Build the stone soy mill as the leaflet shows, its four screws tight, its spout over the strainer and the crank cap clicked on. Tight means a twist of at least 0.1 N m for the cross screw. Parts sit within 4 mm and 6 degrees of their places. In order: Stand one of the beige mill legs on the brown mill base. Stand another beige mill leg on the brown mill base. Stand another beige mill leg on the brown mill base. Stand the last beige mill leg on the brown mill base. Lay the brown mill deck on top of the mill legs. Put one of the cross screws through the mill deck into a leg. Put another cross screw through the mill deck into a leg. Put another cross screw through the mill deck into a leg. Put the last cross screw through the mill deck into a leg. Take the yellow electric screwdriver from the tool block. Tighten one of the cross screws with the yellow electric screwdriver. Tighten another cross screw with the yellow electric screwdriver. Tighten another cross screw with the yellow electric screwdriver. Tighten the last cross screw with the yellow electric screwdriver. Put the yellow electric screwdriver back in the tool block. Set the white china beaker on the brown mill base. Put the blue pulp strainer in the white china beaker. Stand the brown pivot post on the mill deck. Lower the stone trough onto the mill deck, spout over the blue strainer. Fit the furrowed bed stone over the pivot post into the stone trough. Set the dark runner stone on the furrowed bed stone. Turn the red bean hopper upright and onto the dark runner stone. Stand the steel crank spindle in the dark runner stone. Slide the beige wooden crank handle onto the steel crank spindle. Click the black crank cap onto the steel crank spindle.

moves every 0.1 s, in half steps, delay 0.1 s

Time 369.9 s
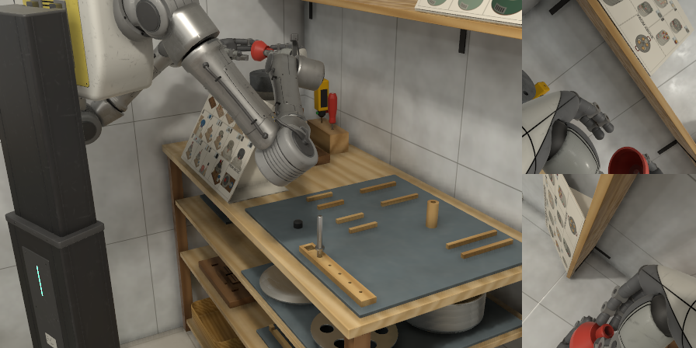C523 R508586679424500566566500576015t516534634i526563635m506568636r489547560e511614544 L491586693576500435435500424075t511495633i526404635m507404636r489456571e367632672

Rt502520493
Rt502520493
R497500498t502520493
Rt502520493
R497498498t502520493
Rt502520493
Rt502520493
Rt502520493 L503500490500498500500e506502494
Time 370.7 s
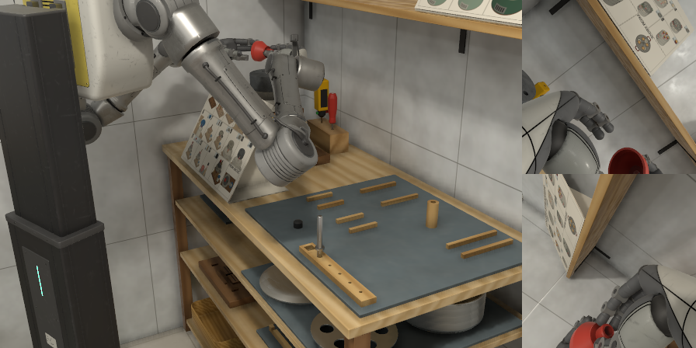C523 R508586679425500566566500575015t516534634i526563635m506568636r489547560e511614544 L491586694576500435435500424075t511495633i526404635m507404636r489456571e367632672

Rt502520493 L517502475498494499500e514506480
Rt502520493 L526502467498494499500e520506477
Rt502520493 L528498468499496497500e519500490
Rt502520493 L522498478t501494501i500504500m500503500e511498504
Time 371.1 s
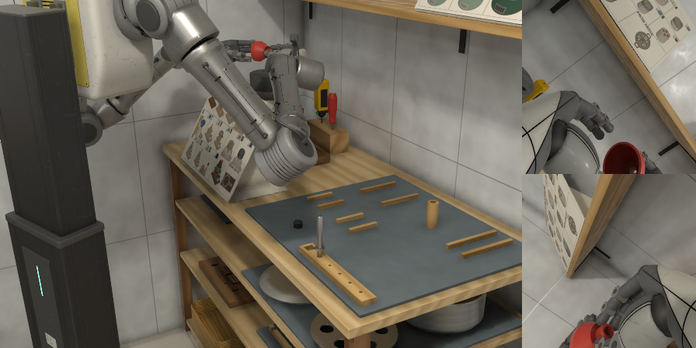C523 R508586679425500566566500575015t516534634i526563635m506568636r489547560e511615544 L494587690577499437437499423075t511495633i526404635m507404636r489456571e370633669

Rt502520493 L510498487t501493501i500506500m500505500e503496511
Rt502520493 Le497496512
Rt502520493 L497498501t501496500i500505500m500505500
Rt502520493 Li500505500m500505500
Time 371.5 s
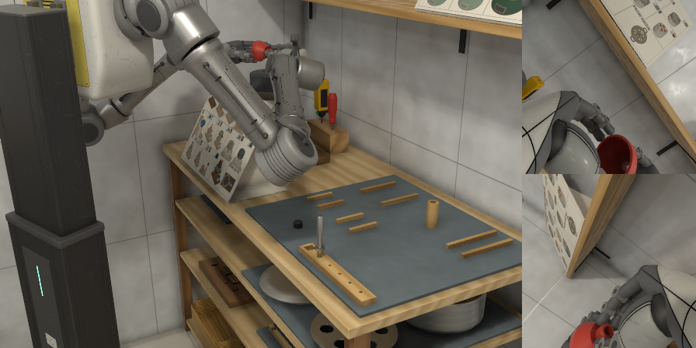C523 R508586679425500566566500575015t516534634i526563635m506568636r489547560e511614544 L498587687578499437437500422064t512489634i526409635m507408636r489456571e370632670

Rt502520493 Lt500497500i500505500m500505500
Rt502520493 Lt501497500i500505500m500505500
Rt502520493 Lt500501500i500505500m500505500
Rt502520493 Li500505500m500505500
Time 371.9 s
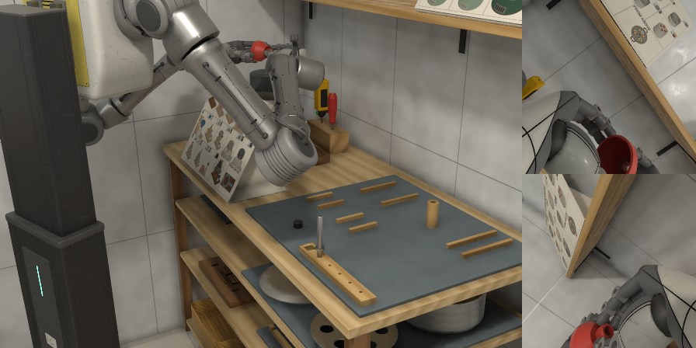C523 R508586679425500566566500575015t516534634i526563635m506568636r489547560e511614544 L498587687578499437437500422055t512487634i526415635m506414636r489456571e370632670

Rt502520493 Li500505500m500505500
Rt502520493 Li500499500m500505500
Rt502520493 L497498498m500506500
Rt502520493 Lt500494500i499503500m500502499
Rt502520493 Lt501489499i499507499m500504498r500500497
